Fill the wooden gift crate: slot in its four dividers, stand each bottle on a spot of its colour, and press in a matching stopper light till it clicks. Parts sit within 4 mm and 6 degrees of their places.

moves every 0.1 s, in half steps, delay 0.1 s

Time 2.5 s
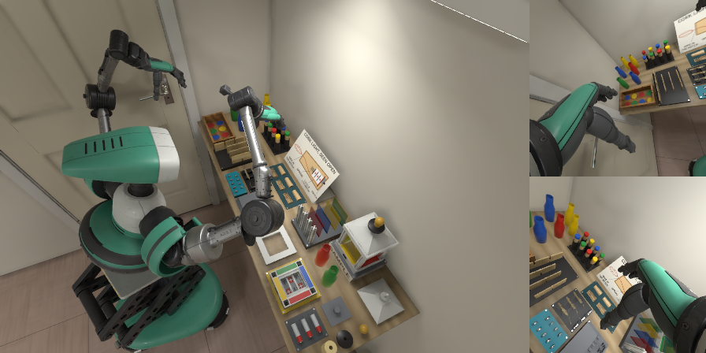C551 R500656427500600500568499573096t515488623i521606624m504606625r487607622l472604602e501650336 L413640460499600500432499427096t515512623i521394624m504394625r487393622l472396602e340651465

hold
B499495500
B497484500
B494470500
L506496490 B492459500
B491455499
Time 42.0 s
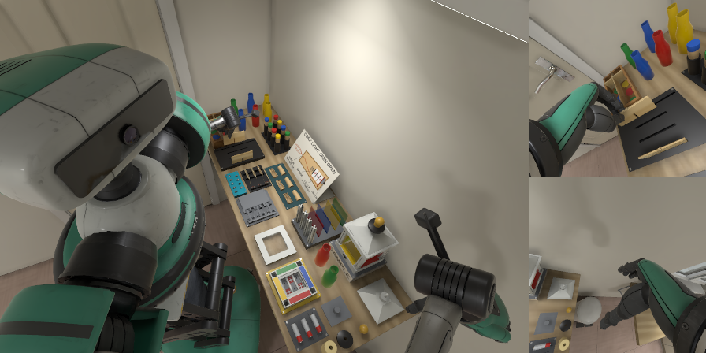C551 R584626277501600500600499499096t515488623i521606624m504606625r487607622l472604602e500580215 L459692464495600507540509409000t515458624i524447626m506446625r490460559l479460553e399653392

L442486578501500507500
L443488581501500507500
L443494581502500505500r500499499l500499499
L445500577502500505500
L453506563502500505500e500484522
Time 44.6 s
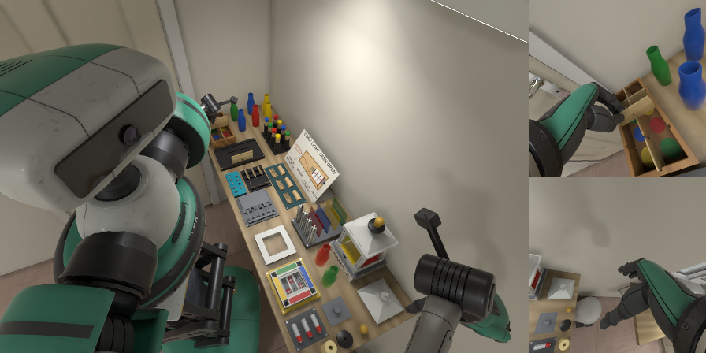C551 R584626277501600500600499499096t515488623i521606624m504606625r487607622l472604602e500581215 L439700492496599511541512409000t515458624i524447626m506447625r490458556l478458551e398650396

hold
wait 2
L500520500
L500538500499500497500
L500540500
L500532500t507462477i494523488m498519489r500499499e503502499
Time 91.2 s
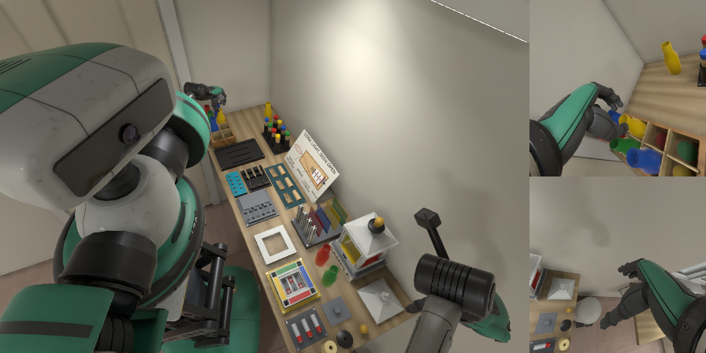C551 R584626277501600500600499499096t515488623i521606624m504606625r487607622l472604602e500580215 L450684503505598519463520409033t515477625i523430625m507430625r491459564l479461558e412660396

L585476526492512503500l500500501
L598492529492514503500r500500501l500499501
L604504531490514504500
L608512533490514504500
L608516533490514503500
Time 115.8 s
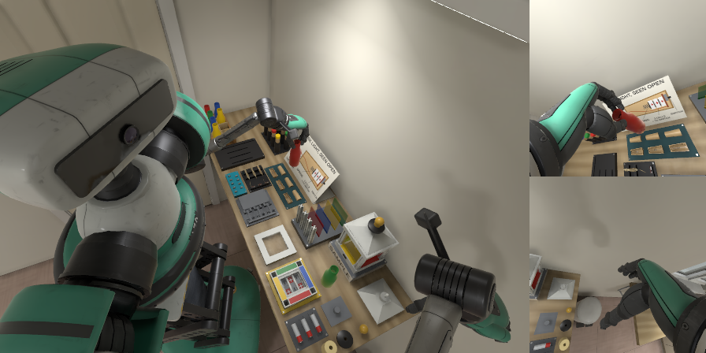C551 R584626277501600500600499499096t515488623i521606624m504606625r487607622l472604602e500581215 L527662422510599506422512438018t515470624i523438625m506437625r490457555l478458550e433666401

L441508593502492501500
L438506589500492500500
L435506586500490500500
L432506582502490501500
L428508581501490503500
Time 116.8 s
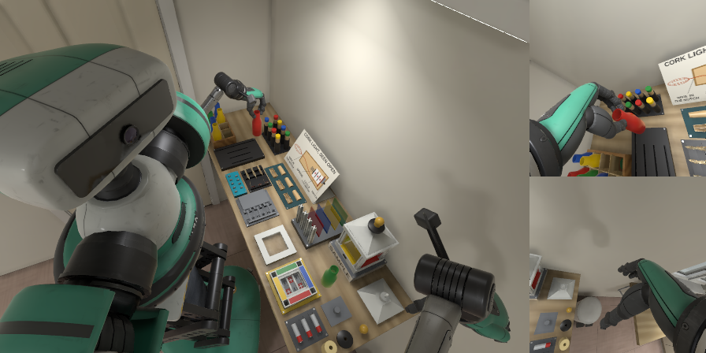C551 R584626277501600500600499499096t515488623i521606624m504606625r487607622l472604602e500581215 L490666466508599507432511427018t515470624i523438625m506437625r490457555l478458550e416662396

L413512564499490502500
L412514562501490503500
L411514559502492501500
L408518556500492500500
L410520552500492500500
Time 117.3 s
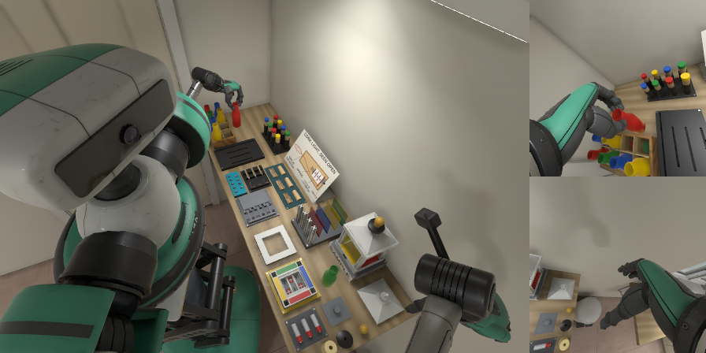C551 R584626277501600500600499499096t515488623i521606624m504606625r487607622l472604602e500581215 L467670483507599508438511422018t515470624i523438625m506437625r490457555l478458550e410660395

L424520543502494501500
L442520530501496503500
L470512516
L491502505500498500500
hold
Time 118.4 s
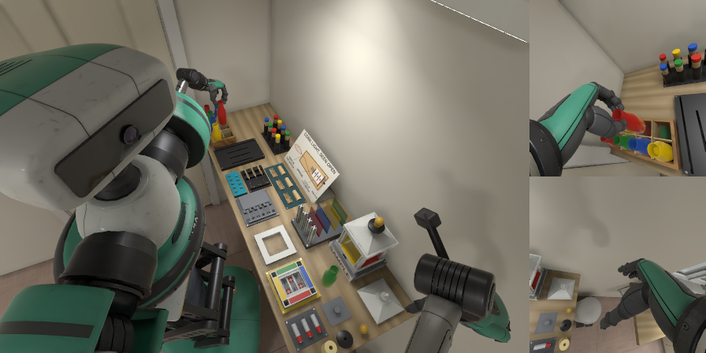C551 R584626277501600500600499499096t515488623i521606624m504606625r487607622l472604602e500581215 L451675492507599508442510419018t515470624i523438625m506437625r490457555l478458550e407658395

L503544499
L500552500
L500556500
L500552500
L499540497
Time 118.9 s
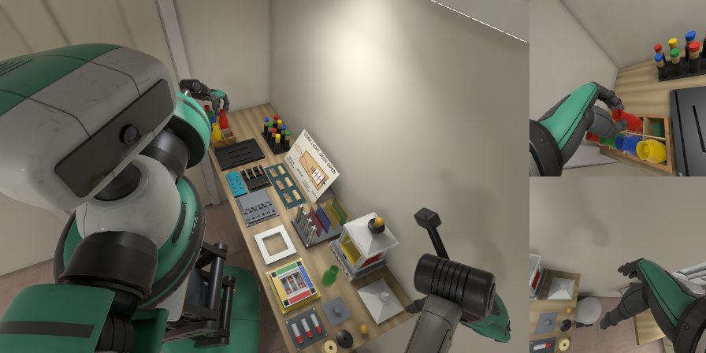C551 R584626277501600500600499499096t515488623i521606624m504606625r487607622l472604602e500581215 L452690491508600504442508419018t515470624i523438625m506437625r490457555l478458550e409661392

L498526499t500488496i500506498m500505498
L500514500t500496499i500502499m500502499
Lt500501500i500499500m500499500
Lt501501500i499498500m500499500
L500502500t501502500i499498500m500498500
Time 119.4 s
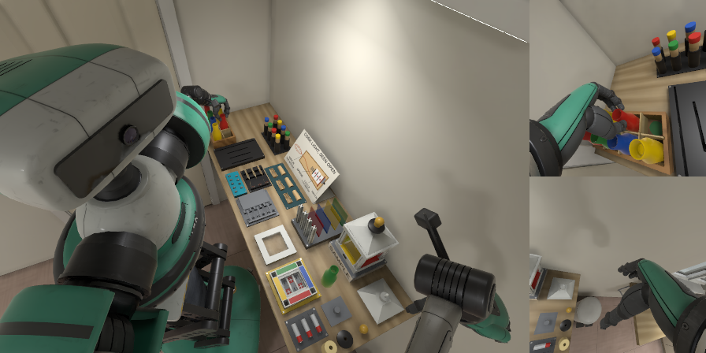C551 R584626277501600500600499499096t515488623i521606624m504606625r487607622l472604602e500581215 L452693491508600505442509419020t515472624i524437625m506435625r490457555l478458550e410661392

Lt500502500i500497500m500498500
Lt500505500i500494500m500495500r500501501l500501501
Lt500504500r500501502l501503503
Li500496500r500501505l500501504
L500496500r500501504l500501503
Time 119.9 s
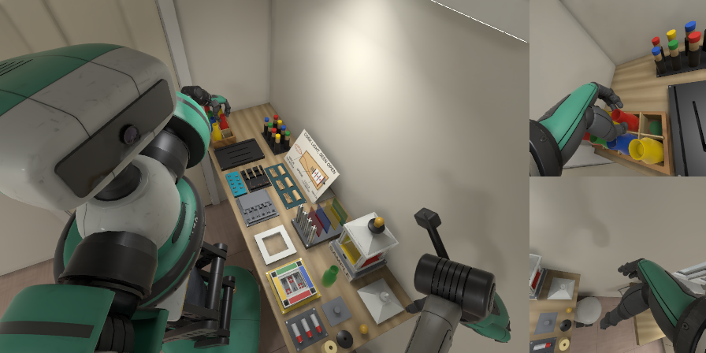C551 R584626277501600500600499499096t515488623i521606624m504606625r487607622l472604602e500581215 L452693491508600505442509419031t515477624i523431625m506430625r490458558l479460553e410661391

L503476497r500501506l500501506
L511456494r500501505
L528448485500504500500r500501505
L547450474500506500500r500500502
L568458461500508500500r500500502l501500501
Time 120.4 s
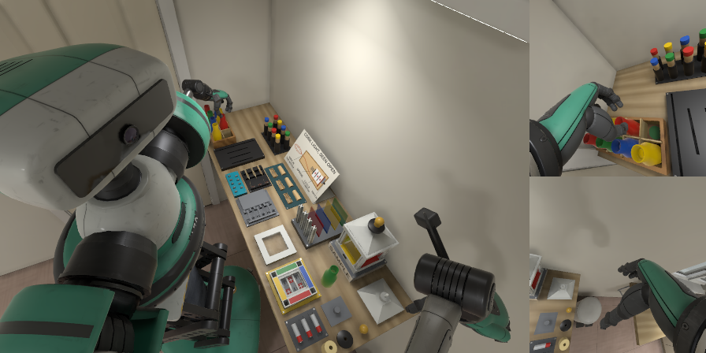C551 R584626277501600500600499499096t515488623i521606624m504606625r487607622l472604602e500581215 L458683488508600505440509420032t515477624i523430625m506430625r490460565l478461559e409660393

L583468450500510500500r500500501
L590478444499510502500
L589484439499510502500
L588486438500512500500
L587486436498512499500
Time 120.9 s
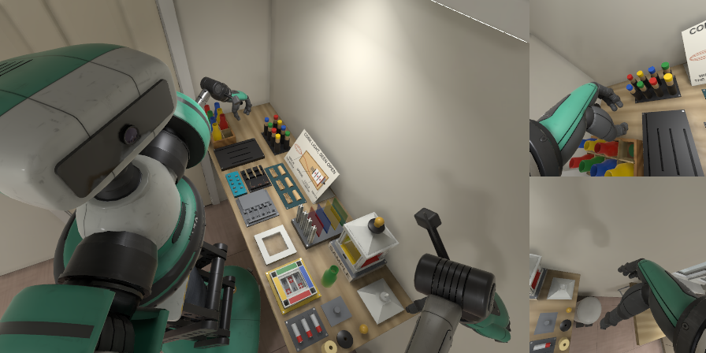C551 R584626277501600500600499499096t515488623i521606624m504606625r487607622l472604602e500581215 L479677474507600504434508426032t515477624i523430625m506430625r490460566l479461560e412662392

L584486433497512501500
L582486430499512502500
L581486429499512502500
L578486426500512500500
L575486422500512500500
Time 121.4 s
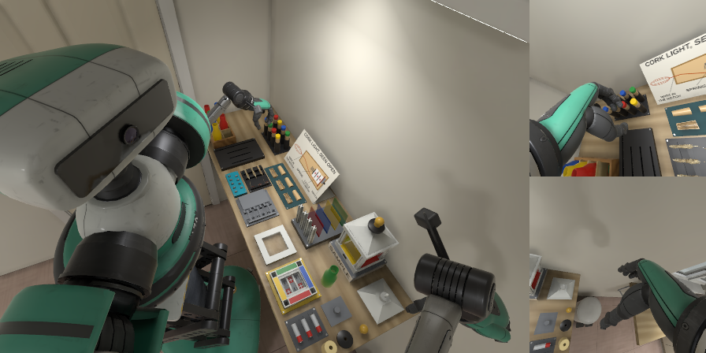C551 R584626277501600500600499499096t515488623i521606624m504606625r487607622l472604602e500581215 L503673452506600503425507434032t515477624i523430625m506430625r490460566l479461560e420665393

L573484422499512502500
L570486418499512502500
L569486416499512502500
L565486414497512501500
L561486413498512499500
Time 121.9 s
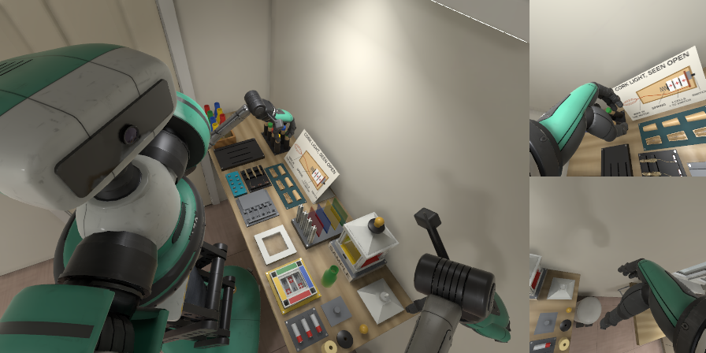C551 R584626277501600500600499499096t515488623i521606624m504606625r487607622l472604602e500581215 L522670429505600502418505443032t515477624i523430625m506430625r490460566l479461560e430667397

L558486409500512500500
L555486408499514502500
L551486406499514502500
L548486403499512502500
L544486401497512501500
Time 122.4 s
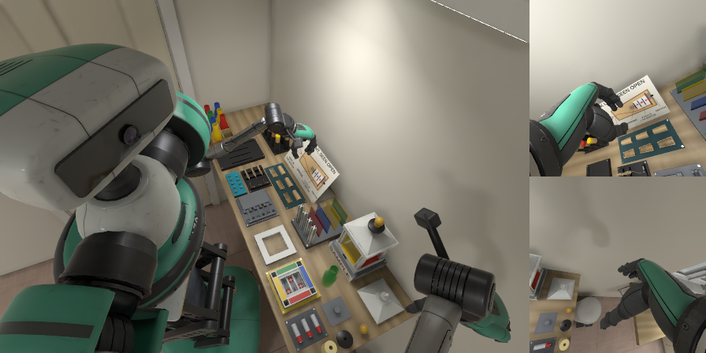C551 R584626277501600500600499499096t515488623i521606624m504606625r487607622l472604602e500581215 L537666404504600502412504453032t515477624i523430625m506430625r490460566l479461560e445668399

L543486401497512501500
L539486399499512502500
L535486398499512502500
L531486396497512501500
L527486397497512501500
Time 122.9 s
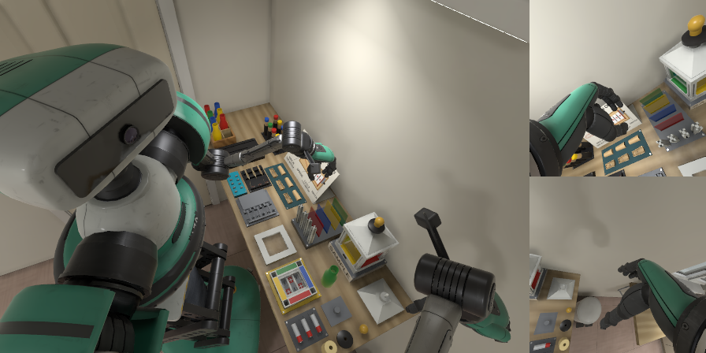C551 R584626277501600500600499499096t515488623i521606624m504606625r487607622l472604602e500581215 L547662376502600501407502463032t515477624i523430625m506430625r490460566l479461560e463668394

L525486396497512501500
L521486394497512501500
L518488393499512502500
L516490392499512502500
L513502393498512499500e543484470
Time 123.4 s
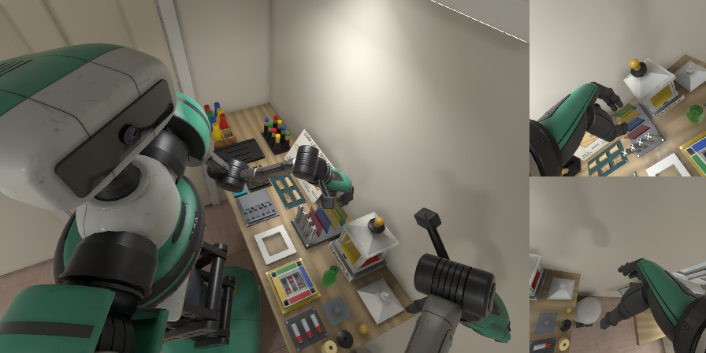C551 R584626277501600500600499499096t515488623i521606624m504606625r487607622l472604602e500581215 L552659347501600500404501474032t515477624i523430625m506430625r490460566l479461560e478666380

L510520396498510499500e536480491
L507544408497510501500e522488494
L505562418497510501500e510496496
L501580434497506501500e497502501
L501590449497504501500e485508500
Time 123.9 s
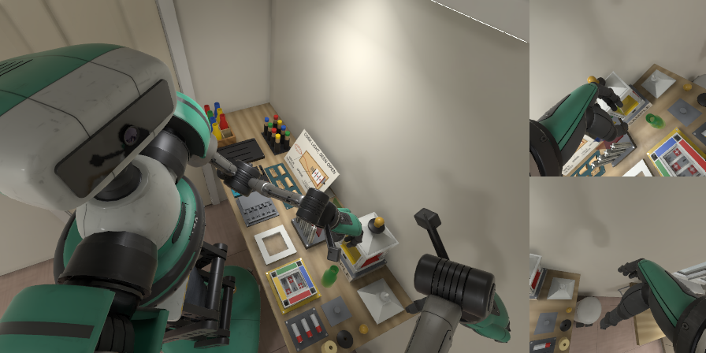C551 R584626277501600500600499499096t515488623i521606624m504606625r487607622l472604602e500581215 L554672322500600500402500482032t515477624i523430625m506430625r490460566l479461560e483663378

L500584463497504501500
L500566474
L499538487498502499500
L499512497
hold
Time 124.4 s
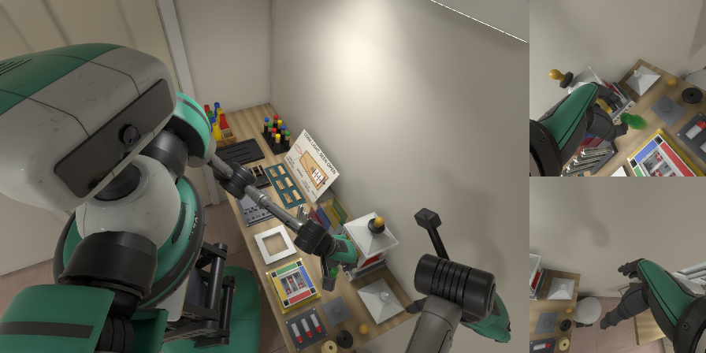C551 R584626277501600500600499499096t515488623i521606624m504606625r487607622l472604602e500580215 L554686316499600499401499484032t515477624i523430625m506430625r490460566l479461560e480665377

hold
hold
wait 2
L498514504
L498528506
L498532504
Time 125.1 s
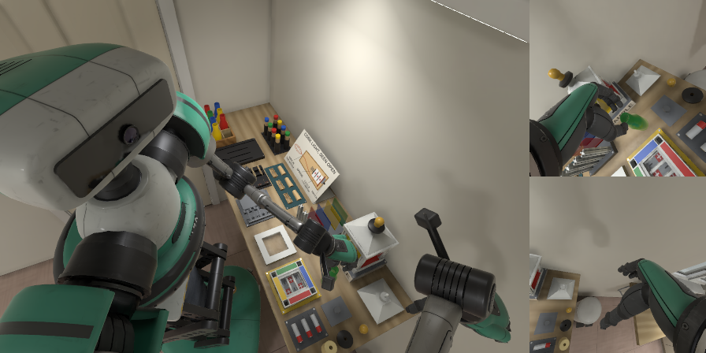C551 R584626277501600500600499499096t515488623i521606624m504606625r487607622l472604602e500580215 L553688316499600499401499484032t515477624i523430625m506430625r490460566l479461560e478666378

L500528500t500498500i501502500m500502500
L498520499t500495500i501504500m500504500
L498512499m500504500
L500506500t500496500i500504500m500504500
Lt500496500i500504500m500504500
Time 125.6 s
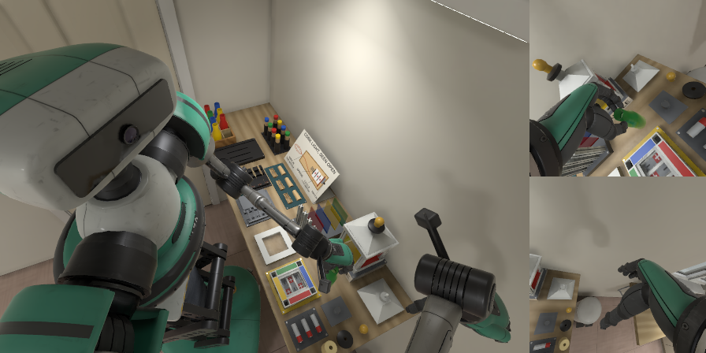C551 R584626277501600500600499499096t515488623i521606624m504606625r487607622l472604602e500580215 L553694317499600499401499484024t515473624i524434625m506434625r490460566l479461560e477667378

Lt500496500i500504500m500504500
Lt500501500i500502500m500502500
L500494500t500494498i499502499m500502499r500500499l500499499
L500470500t501487496i499504498m500504498r500500497l500500498
L500440500t501482495i498506498m500506497l501500497
L498416504i499507498m500507497r500500497l501500497
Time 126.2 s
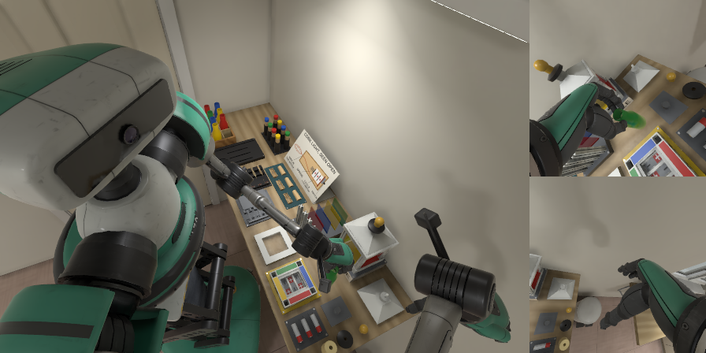C551 R584626277501600500600499499096t515488623i521606624m504606625r487607622l472604602e500580215 L553690317500600499401500484019t515470624i524436625m506436625r490460564l479461558e478666377

L495402511502498501500i499508498m500508497r500500497e535482495
L492402531502496501500t501486496r500500497l500500497e532480506
L488412551500494500500r500500497e521484517
L485426574500492500500r500500497l500500498
L481442589501490503500r500499497l500499498
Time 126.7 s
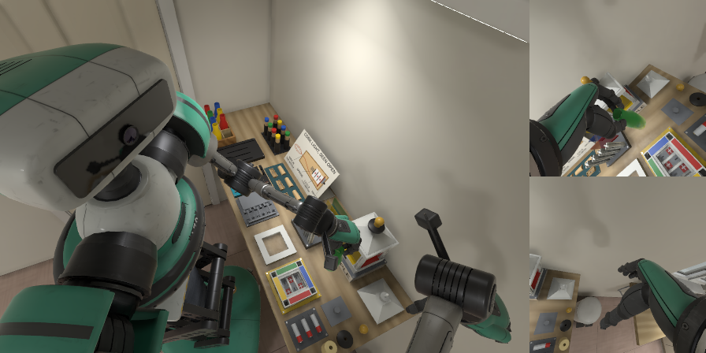C551 R584626277501600500600499499096t515488623i521606624m504606625r487607622l472604602e500580215 L552667323500600499402500481018t515469624i524437625m506436625r490460560l479461554e484663379

L483460601501488503500
L484476608500488500500
L484490612500488500500r499499498l500499499
L484498612502488501500
L485504611502486501500
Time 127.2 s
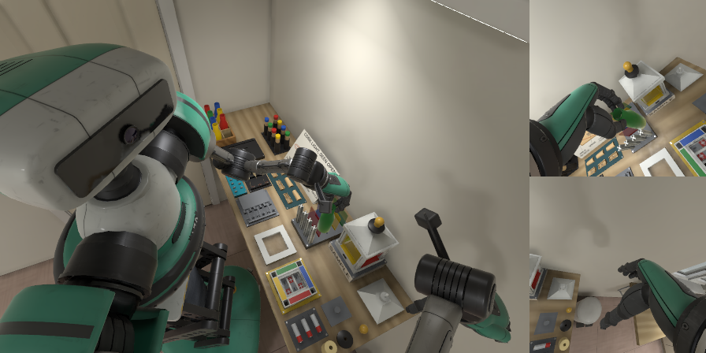C551 R584626277501600500600499499096t515488623i521606624m504606625r487607622l472604602e500581215 L547658354500600499404499470018t515469624i524437625m506436625r490459557l479460552e475662396

L485506611502486501500r500498499l500499499e444494559
L482508609502488501500
L476508607500488500500
L472508607500488500500
L470508606502488501500
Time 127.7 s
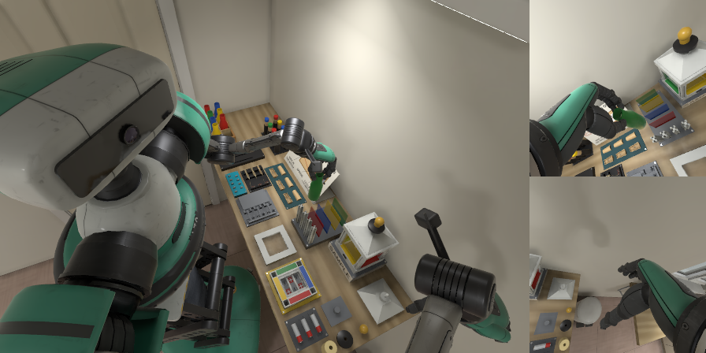C551 R584626277501600500600499499096t515488623i521606624m504606625r487607622l472604602e500581215 L542660383500600499409499459018t515469624i524437625m506436625r490457556l478458551e458661409

L467506603503486499500
L460506603503486499500
L455506600502488501500
L453506600502488501500
L449508598502486501500
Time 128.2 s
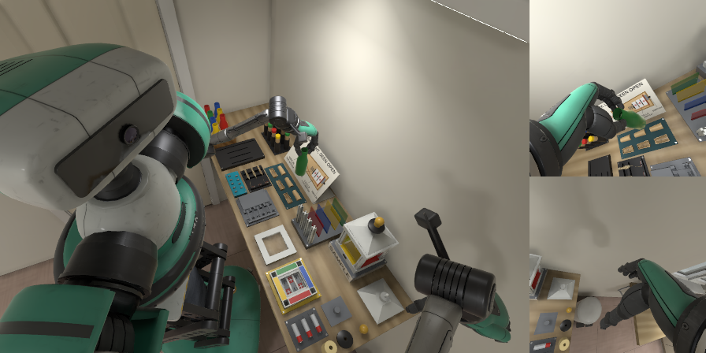C551 R584626277501600500600499499096t515488623i521606624m504606625r487607622l472604602e500581215 L532662412500600499414500449018t515469624i524437625m506436625r490457556l478458551e439660411

L444510596500486500500
L441508593500488500500
L436506588502488501500
L431506584502488501500
L426508580502488501500t502485496
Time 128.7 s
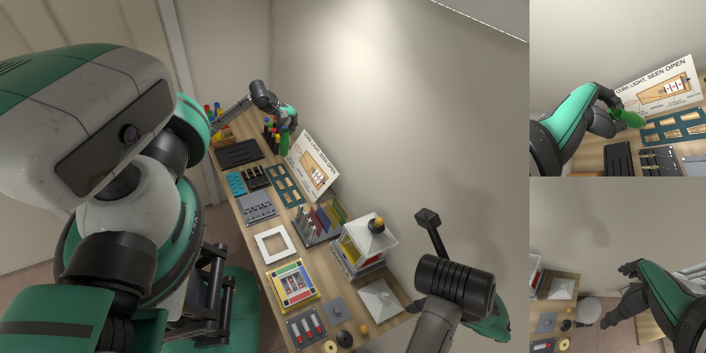C551 R584626277501600500600499499096t515488623i521606624m504606625r487607622l472604602e500581215 L518664435500600499420500440018t515469624i524437625m506436625r490457556l478458551e428661407

L423510579502486501500
L420510575502486501500
L416510569500488500500e461494480
L411510565500488500500
L408512562502488501500
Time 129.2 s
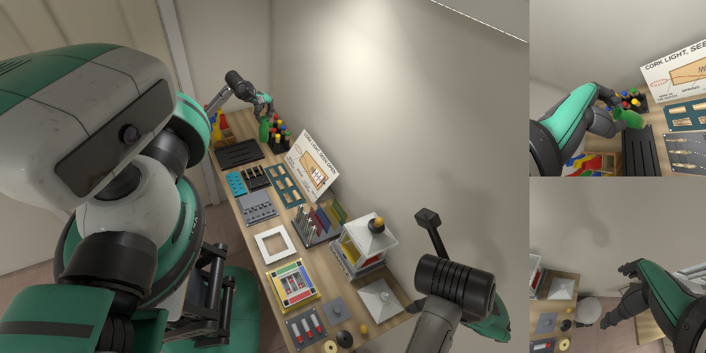C551 R584626277501600500600499499096t515488623i521606624m504606625r487607622l472604602e500580215 L497666457501600499428500431018t515469624i524437625m506436625r490457556l478458551e418661401

L407514559502488501500
L406516555500488500500
L408516551500488500500
L412518546501488503500
L421520539501490503500
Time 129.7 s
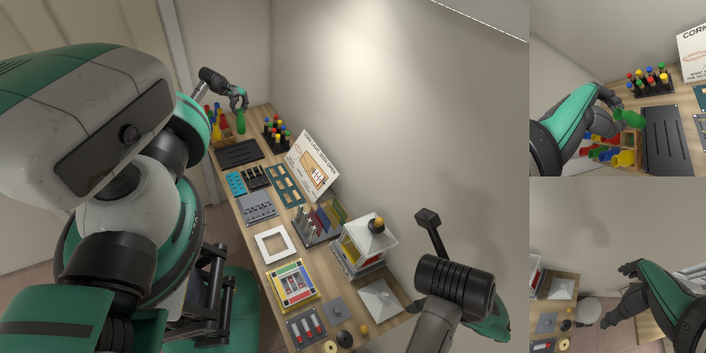C551 R584626277501600500600499499096t515488623i521606624m504606625r487607622l472604602e500580215 L469671474501600500437500423018t515469624i524437625m506436625r490457556l478458551e409659394

L438516531500492500500
L454512522500494500500
L476506512
L492500503502498501500
hold
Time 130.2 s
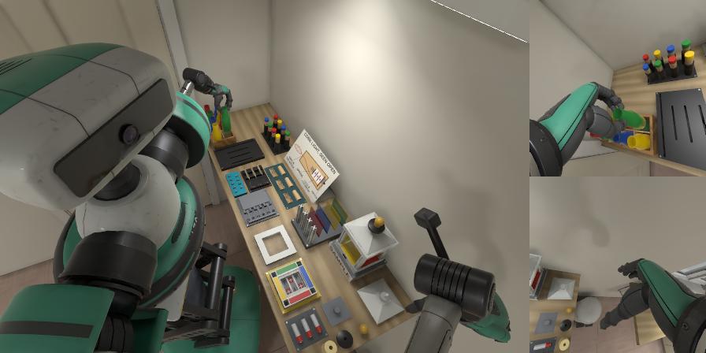C551 R584626277501600500600499499096t515488623i521606624m504606625r487607622l472604602e500580215 L456674481500600500441500419018t515469624i524437625m506436625r490457556l478458551e407658393

hold
hold
hold
hold
L501514498
L501530498
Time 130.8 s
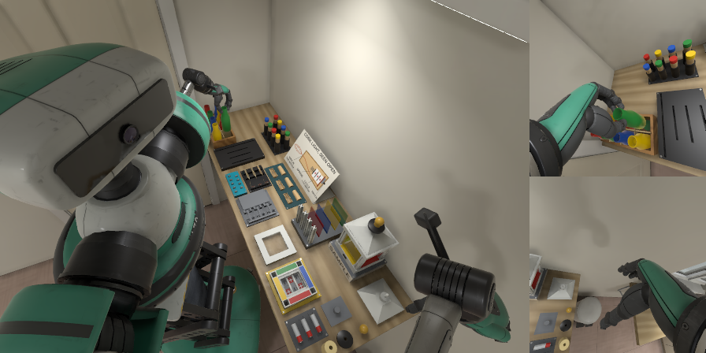C551 R584626277501600500600499499096t515488623i521606624m504606625r487607622l472604602e500580215 L456675480500600500441500419018t515469624i524437625m506436625r490457556l478458551e407659392

L501544498
L500552500
L500556500
L498552499
L499540497
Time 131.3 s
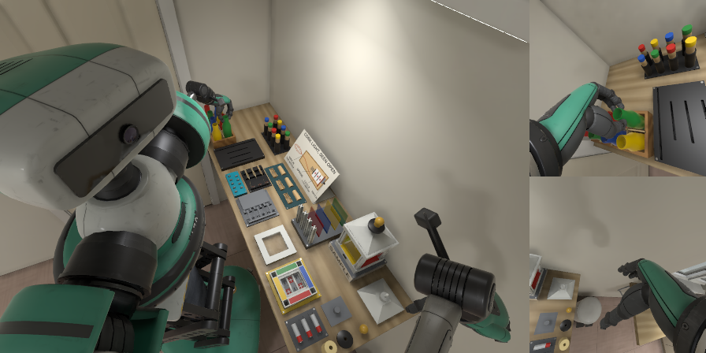C551 R584626277501600500600499499096t515488623i521606624m504606625r487607622l472604602e500580215 L456689480500600500441500419018t515469624i524437625m506436625r490457556l478458551e408662387

L500528500t502489497i499505499m500506498
L500514500t501496499i500502499m500502499
L500504500t500501500i500499500m500499500
Lt499501500i500499500
Lt500502500i500498500m500498500
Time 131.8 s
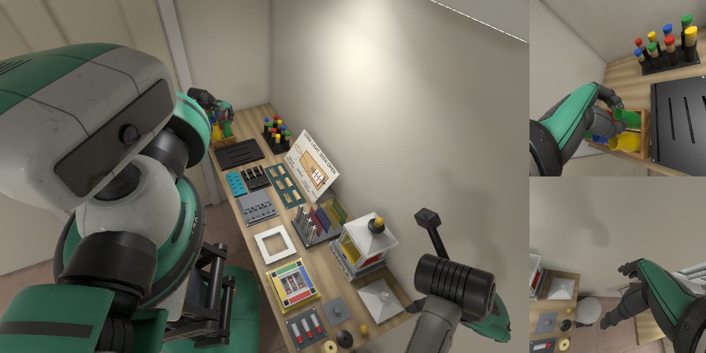C551 R584626277501600500600499499096t515488623i521606624m504606625r487607622l472604602e500580215 L456693480500600500441500419021t516471624i524435625m506435625r490457556l478458551e409662386

Lt500502500i500498500m500498500
Lt500505500i500495500m500495500r500501501l500501501
Lm500496500r500500503
Lr500501505l501502505
L500496500r500503505l501501504
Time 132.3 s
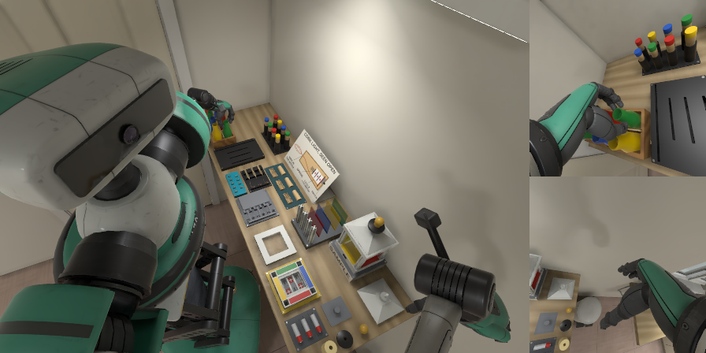C551 R584626277501600500600499499096t515488623i521606624m504606625r487607622l472604602e500580215 L456693480500600500441500419031t515476624i524430625m506430625r490457558l478459552e409662386

L504480500i499500500r500502506
L513462501r500500503l501501503
L532462502r500499503
L553474507t500498500i500502500m500503500r500500503l500500504
L579488508t500497500i500501500m500501500r500501502l500500502
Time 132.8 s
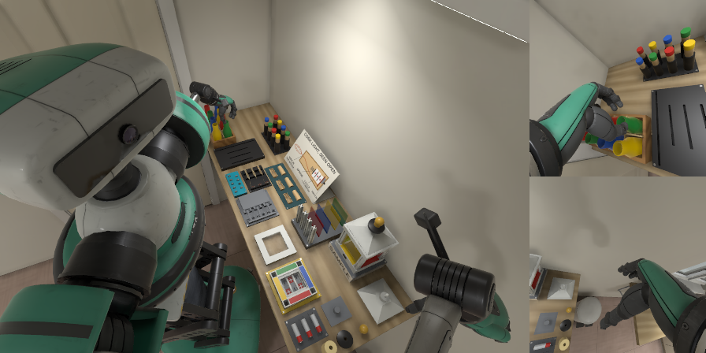C551 R584626277501600500600499499096t515488623i521606624m504606625r487607622l472604602e500580215 L463686481500600500441501419031t515476624i523430625m506430625r490459565l479461558e411662391

L598500509t500491498i500503499m500504499r500501499l500499500
L606508511499502502500t500499500i500500501m500501500r500501500l500500501
L608514511t500494499i500503500m500504499r500500499l500500499
L608516510t500504501i500500501m500499501r500500501l500500501
L606516511501500498500
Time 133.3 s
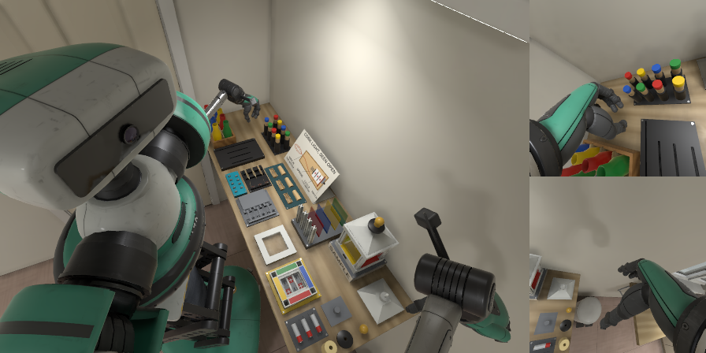C551 R584626277501600500600499499096t515488623i521606624m504606625r487607622l472604602e500580215 L488688483499600500441499419022t515470624i523433625m506434625r490460565l478461559e422663400

L589514508i500499500m500498501
L569510506
L538506502
hold
hold
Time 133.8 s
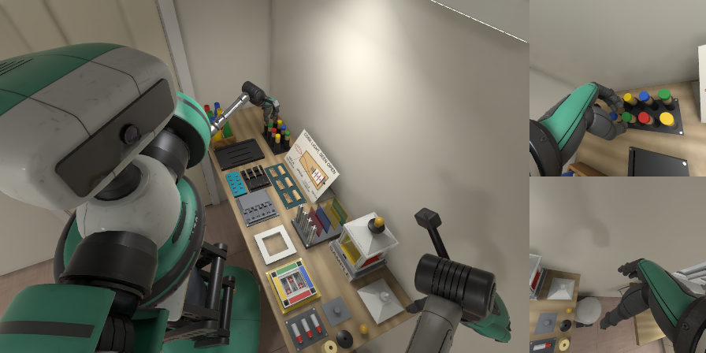C551 R584626277501600500600499499096t515488623i521606624m504606625r487607622l472604602e500580215 L507691485500600500441500419027t515474624i524432625m506432626r490460566l478461560e434662407

hold
hold
hold
hold
L500512500498500499500
L501524498
